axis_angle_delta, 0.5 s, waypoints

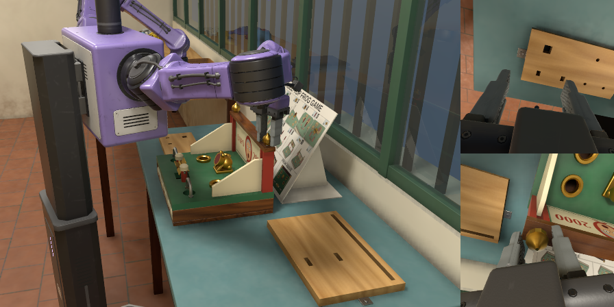R 370 -261 218, 0 0 -100, -21 98 0, 38. L 401 370 171, 0 0 -100, -20 -98 0, 69. Base. Camera -299 -1202 653, 47 80 -38, 86 -50 0

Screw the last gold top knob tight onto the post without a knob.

right position: -0.1 -0.2 0.0; rotation: 0.00 0.00 -1.00 47.9; gripper: 2.4
left position: 0.0 0.0 0.0
base: 0.0 0.0 0.0
